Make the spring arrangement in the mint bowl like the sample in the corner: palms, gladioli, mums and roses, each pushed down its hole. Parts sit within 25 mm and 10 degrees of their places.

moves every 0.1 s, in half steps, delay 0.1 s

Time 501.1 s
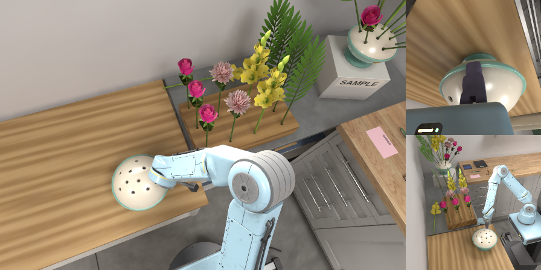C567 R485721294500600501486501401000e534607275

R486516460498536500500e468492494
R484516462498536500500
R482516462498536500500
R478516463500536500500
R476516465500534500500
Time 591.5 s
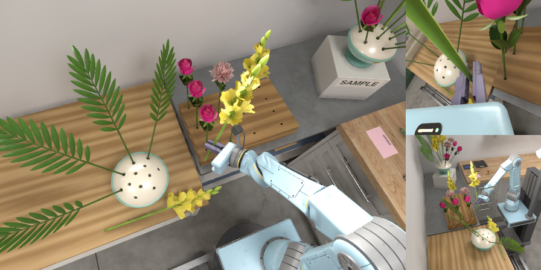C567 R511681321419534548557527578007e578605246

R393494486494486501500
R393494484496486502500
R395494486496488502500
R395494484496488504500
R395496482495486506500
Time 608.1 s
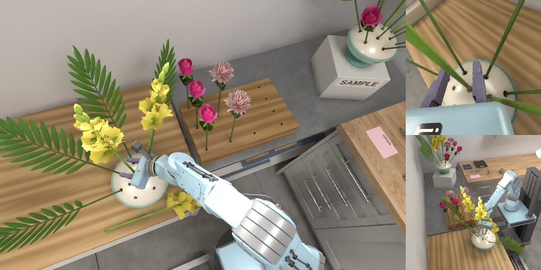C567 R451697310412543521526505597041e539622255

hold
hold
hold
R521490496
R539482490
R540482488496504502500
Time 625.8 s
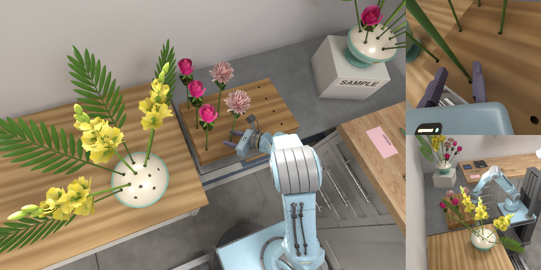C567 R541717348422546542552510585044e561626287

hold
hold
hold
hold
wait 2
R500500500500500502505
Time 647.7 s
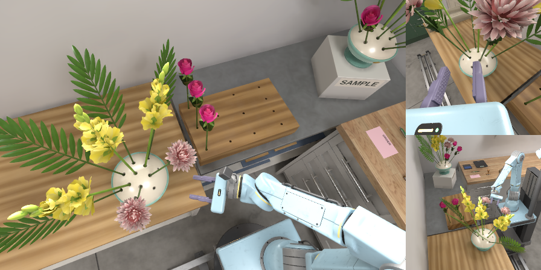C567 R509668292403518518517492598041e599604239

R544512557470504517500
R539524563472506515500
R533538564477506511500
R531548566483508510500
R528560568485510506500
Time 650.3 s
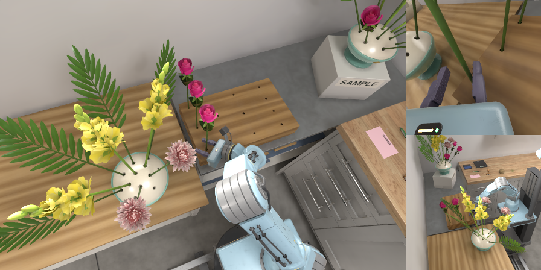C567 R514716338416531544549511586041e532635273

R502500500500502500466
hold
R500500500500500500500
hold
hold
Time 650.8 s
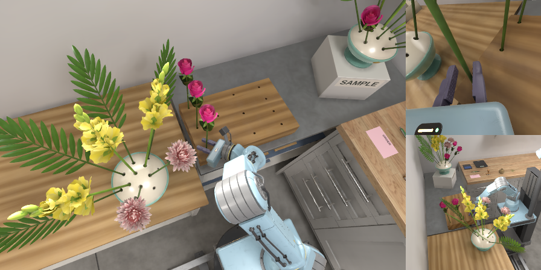C567 R514716338416531545550511586013e532635273

hold
hold
hold
R498474504
R497448510
R497426512e521460456
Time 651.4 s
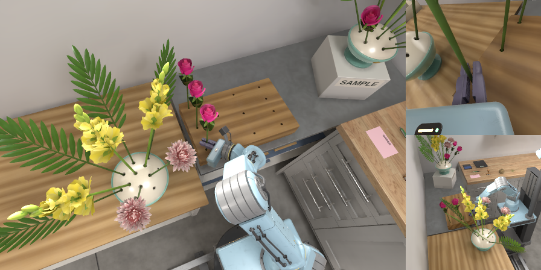C567 R514712339416531545550511586006e534632270

R497424512
R498436502504496500500
R501456492510490501500
R505470474515482506500
R507478455519476510500
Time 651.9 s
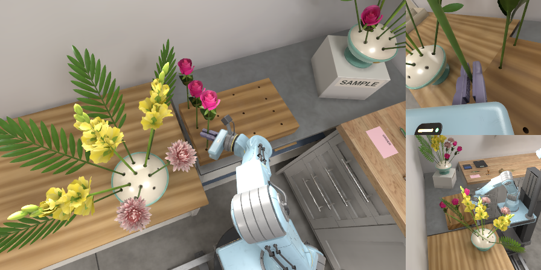C567 R514697339414529543547508588005e539624263

R508484445521472512500
R505492438523470513500
R501496436525470511500
R498500433525472511500
R492504433525472509500
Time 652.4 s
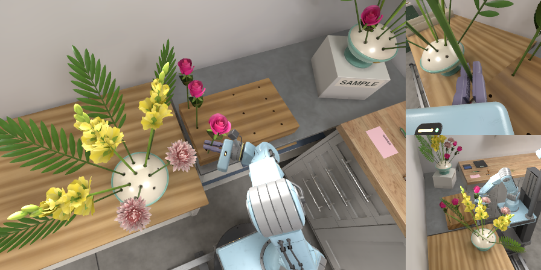C567 R515693323403512522521491597005e547621267

R486506430525472509500e493508507
R478508427527474509500
R469510424529474507500
R459512421530476505500
R445516417530478503500
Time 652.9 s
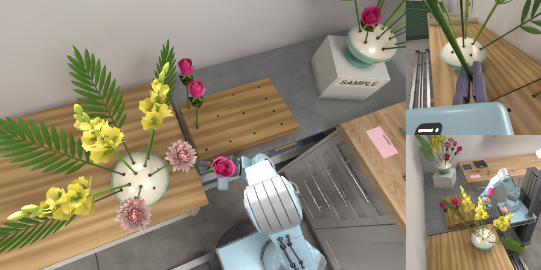C567 R509695304400502500499467594005e543623266

R433516416528482499500
R425514419527486497500
R420510422523492495500e456506410
R416508428519498492500
R413506432517502492500
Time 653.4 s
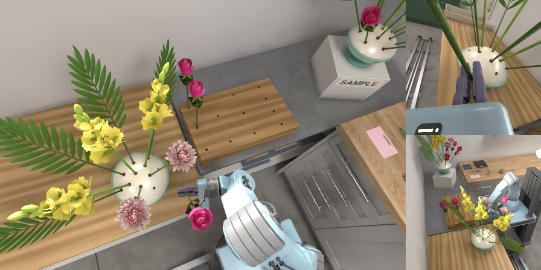C567 R490699282401506488487445582005e532625245

R411502437513506491500
R408498439509510489500
R410496441508514487500
R409494447506516487500e509510388
R411490451505518489500e508516394
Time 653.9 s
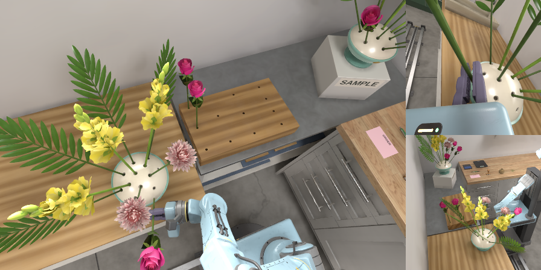C567 R465699265401517496487438577005e531626216

R428488461505516491500e505522408
R450488476505512493500e499526425
R473492491502508496500
hold
hold
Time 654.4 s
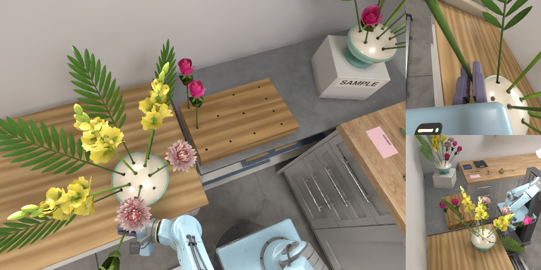C567 R451697257403523507490436576005e531631201

R500500500
R500500502
R499498510e494506499
R498496520e488510499
R497494528500502498500e486514498
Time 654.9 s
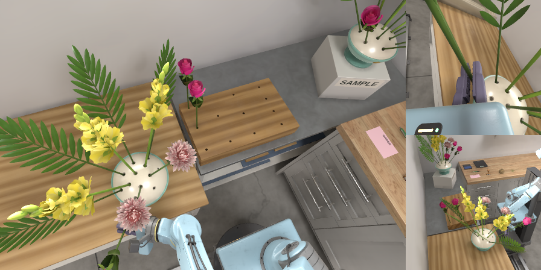C567 R451696259403523507490436576005e530632201

R499494530e487508505
R499498526
R499504522498502500500
R500510516
R500512514500500500500
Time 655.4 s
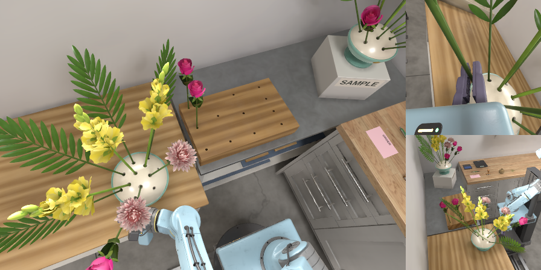C567 R451697266403524509491436576005e527634203

R501512512
R500514514
R502522518
R501530524
R501534524504500500500
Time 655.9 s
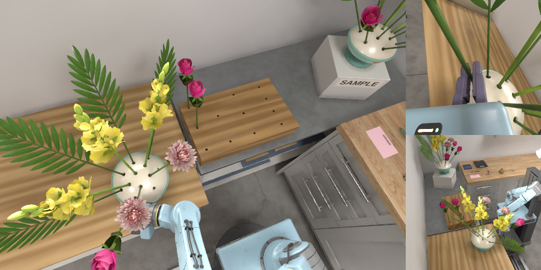C567 R451702270403524509491436576005e522637207

R501534522508500499500
R502530516510500499500
R503524512512500499500
R501514506
hold
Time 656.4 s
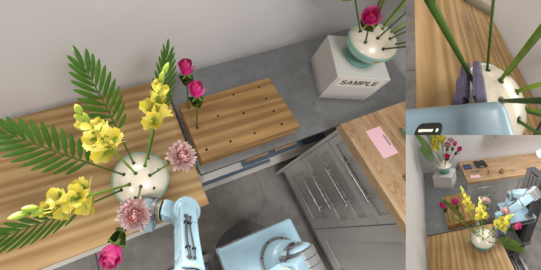C567 R451708274403523510491430571006e516643209

hold
R500502502500500500507
R500500504500500500516
R499496506
R499490508500500500514
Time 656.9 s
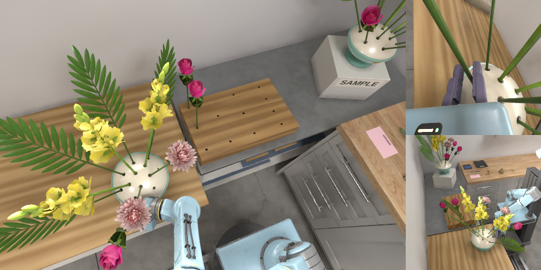C567 R451708275403523511491430570022e516643210

R499490510
R499490512500500500513
R499490510
R499490508
hold
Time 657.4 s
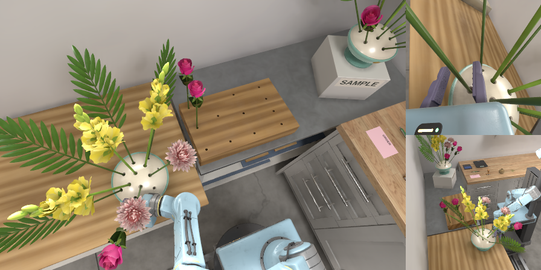C567 R451706278403523510491430570041e516642211

hold
hold
R522494499
R545490497498500500500
R554490502494500499500
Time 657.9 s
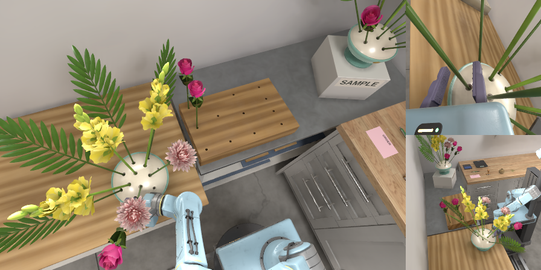C567 R456704278403523510491430571041e519639212

R553498514490500499500
R560506537486502496500
R570514558483502494500
R573518569483500494500
R574518575483500494500
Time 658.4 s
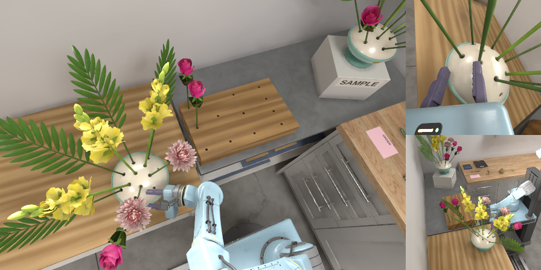C567 R473706289404528508489440579041e521633228

R573518579481502494500e501502595
R573518583481502494500
R569516584481502494500
R566514588480502496500
R564512588478500497500
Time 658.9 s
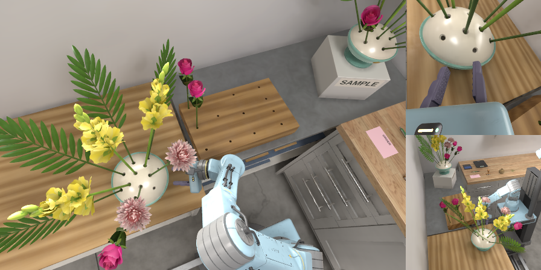C567 R490710309406533505488454588041e523634249

R562508592476502499500
R557502595474502499500e531518598
R552500595474502501500
R549496596471502503500
R547492598469502505500
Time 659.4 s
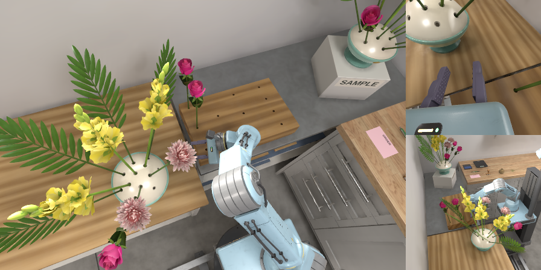C567 R507711337406533497490479597041e534639282

R543492600469502506500
R541492599469502506500
R538492593469502506500
R535494585469502505500
R521500561475502503500
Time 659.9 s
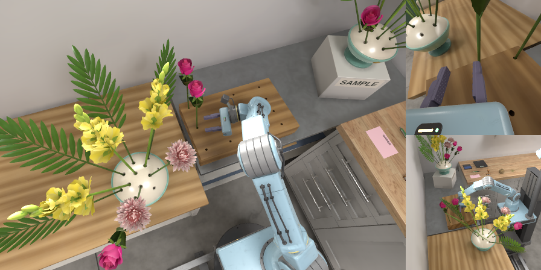C567 R518709362404526489491508599041e551647304

R508500537482502502500
R500500514490502501500
R500500504
hold
hold
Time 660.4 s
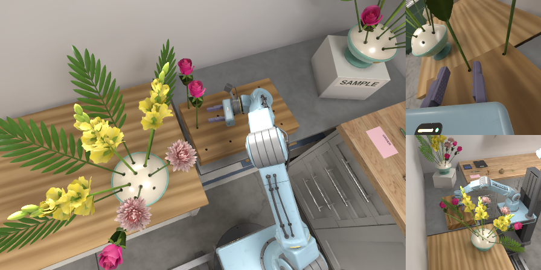C567 R519709367404524488492516598041e555649308

R477504493e479504492
R453508485e464506484
R438512479
R438512479502500500500
R450508478
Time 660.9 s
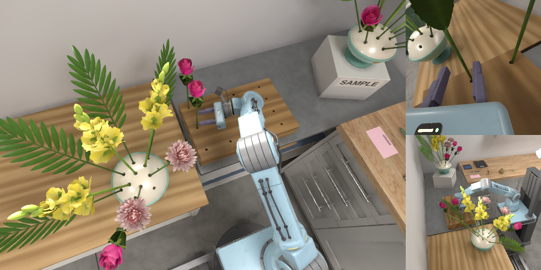C567 R509711364404524488492516598041e549650305

R468504478
R487500486
hold
R500500500
R500500498500500500466
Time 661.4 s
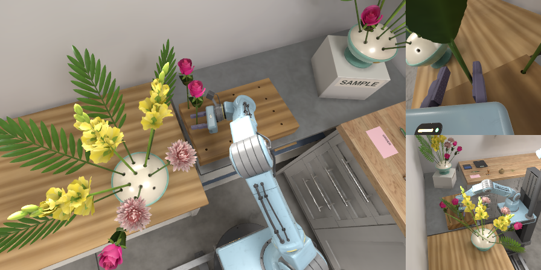C567 R503712360404524488492515598041e544650302

hold
R500500500
hold
hold
hold
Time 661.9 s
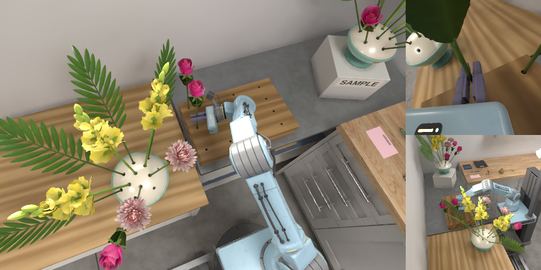C567 R503712360404524488492516598005e544650302

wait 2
R497474506
R495448509
R497426512
R497426510500498500500
R498438502504496502500
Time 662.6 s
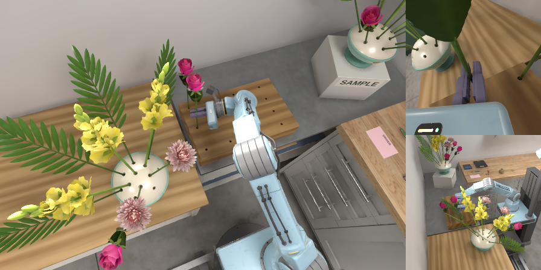C567 R502700362404524488492516598005e547644299

R501458490507494505500
R508474467511490507500
R517482442515486510500e503472472
R522488416519484512500
R526492400520482514500
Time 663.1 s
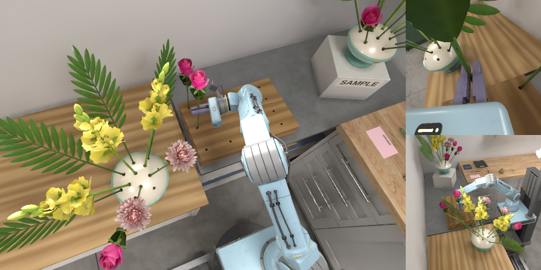C567 R504691353404520482483505598005e549636292

R529494391520480516500
R525496388520480516500
R521496388522480517500
R515496385522480517500e501472458
R505498386520480518500e493476457
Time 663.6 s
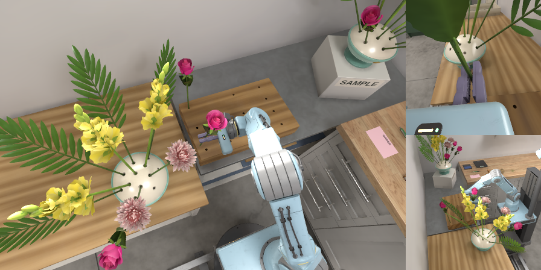C567 R510690327405511470469484594005e552628283

R493496386520480518500
R481496389520480516500
R466496389518480516500
R456496394518482516500
R449498400516482516500
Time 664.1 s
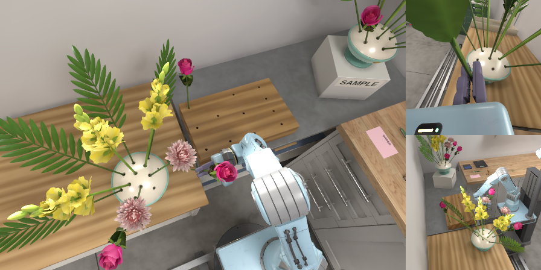C567 R506689293411503454457459581005e548621267

R445498405517484514500
R444500413517486514500
R455498432513488514500e475502459
R467500456509490509500
R482500480506494505500
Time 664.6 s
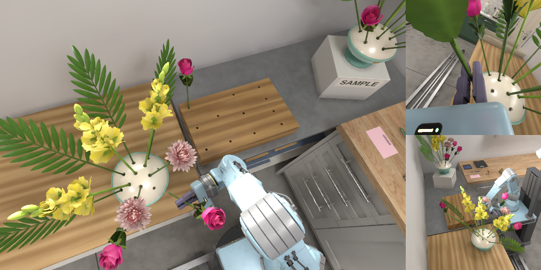C567 R493688272417499444454444569005e542621257

hold
hold
hold
R491498507
R484496516
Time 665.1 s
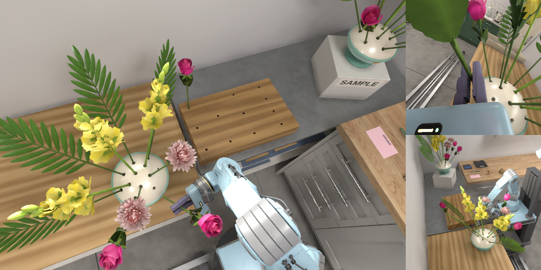C567 R491688270419499441453441566005e541621255

R479494522
R479494522
R480498518
R482504516
R486510513
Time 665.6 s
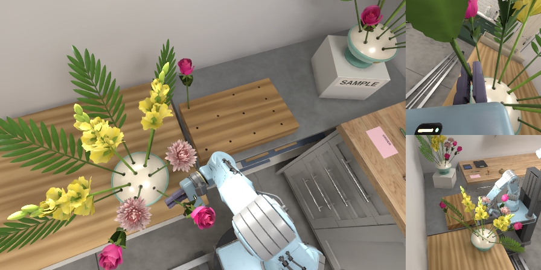C567 R486687275419499441453441566005e539623258

R491512507
R491514505
R489516507
R484524512
R482530514502500502500
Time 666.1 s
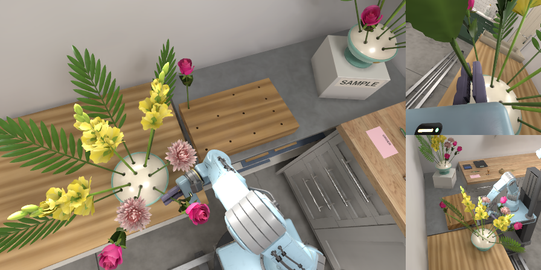C567 R483690277419498441453441566005e536626260

R483536512502500504500
R483534510503500506500
R489532509507500509500
R493526505507500509500
R498514502
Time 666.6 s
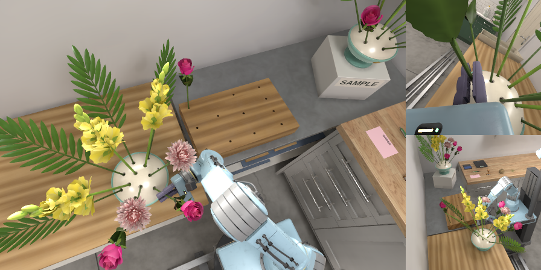C567 R478700280419496441457436564005e529634267

hold
R498502502
R498502502
R498502502500500500507
hold
R498498502500500500516
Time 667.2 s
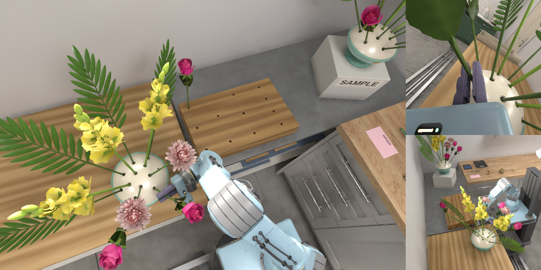C567 R478701280419495441458435563009e528635267

R498494504
R495492507500500500511
R493490511
R493488509500500500513
R495490509
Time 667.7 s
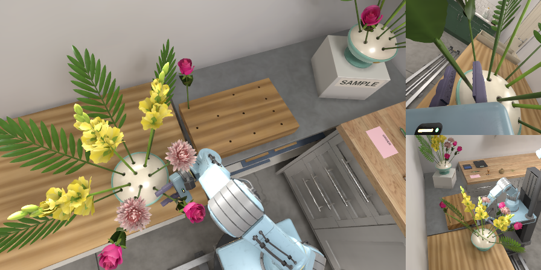C567 R477699282419495441458435563033e529634267

R497492508
R498496504
hold
hold
hold
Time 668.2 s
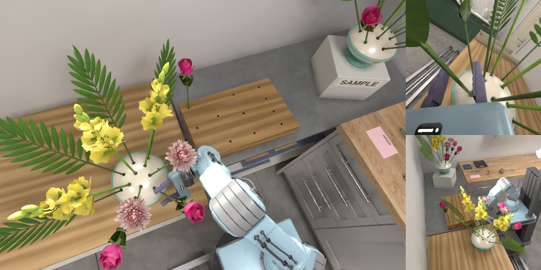C567 R476698283419495441458435563041e529634267

R520502514
R539502529500502500500
R540500539496512496500
R532498538491522493500
R525498541489528495500e513492506
